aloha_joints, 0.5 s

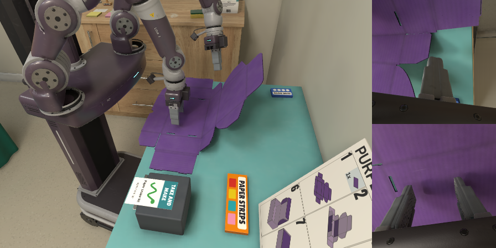R joints -37 30 17 113 1 20 26, 334 20 34, 0 0 -100, -18 98 0, 60. L joints 32 18 26 111 48 35 -84, 397 289 93, 24 -34 -91, 22 93 -29, 0. Torso joints 607. Base. Camera 647 -602 599, -31 68 -66, 92 38 -4
[0.558, 0.306, 0.446, 1.929, 0.830, 0.604, -1.474, 0.00, -0.649, 0.522, 0.297, 1.977, 0.015, 0.344, 0.451, 0.64, 0.607, 0.000, 0.000, 0.000]

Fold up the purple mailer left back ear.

[0.542, 0.564, 0.435, 1.767, 1.073, 0.636, -1.378, 0.01, -0.647, 0.601, 0.297, 1.962, -0.002, 0.284, 0.468, 0.64, 0.605, 0.000, 0.000, 0.000]
